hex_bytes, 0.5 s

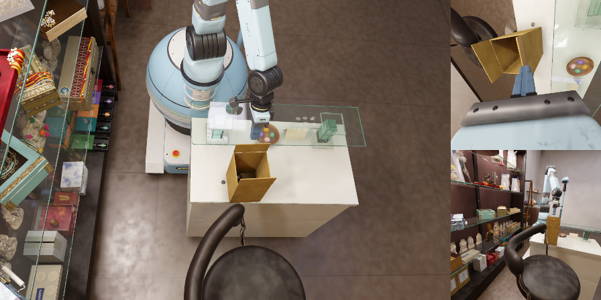R 248 1081 604, 4 94 -35, -9 35 93, 0. Camera 1881, 12 89 44, 99 -13 0

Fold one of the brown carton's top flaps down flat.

80A6E0A67800800800FFF
